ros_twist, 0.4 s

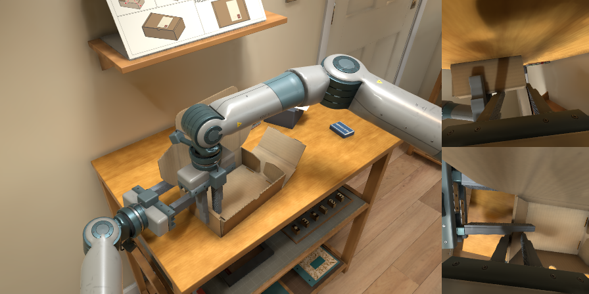R 614 89 43, 0 -1 -100, -8 -100 1, 30. L 689 70 85, 2 -99 -12, 100 2 0, 59. Base. Camera 224 455 668, 54 -57 -62, -74 -67 -3

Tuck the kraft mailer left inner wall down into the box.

right_twist: {linear: {x: 0.000, y: 0.002, z: 0.000}, angular: {x: 0.00, y: 0.00, z: -0.01}}
right_gripper: {position: 0.021}
left_twist: {linear: {x: 0.000, y: 0.000, z: 0.000}, angular: {x: 0.00, y: 0.00, z: 0.00}}
left_gripper: {position: 0.059}
cmd_vel: {linear: {x: 0.000, y: 0.000}, angular: {z: 0.000}}
